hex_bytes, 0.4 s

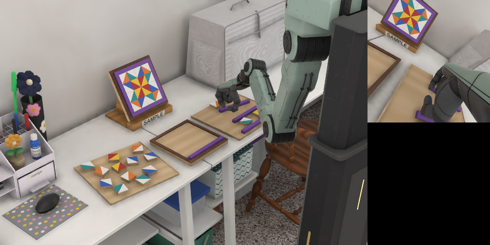R 191 1226 2096, 0 100 -1, -60 0 80, 8, tips 22 37 128, 24 76 130, 8 52 89, -13 49 79. Base. Camera 1283, 0 53 85, 100 -1 0

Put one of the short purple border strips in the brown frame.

47EA288C180480F88FEDB800800800800800800800800800800800800800800800
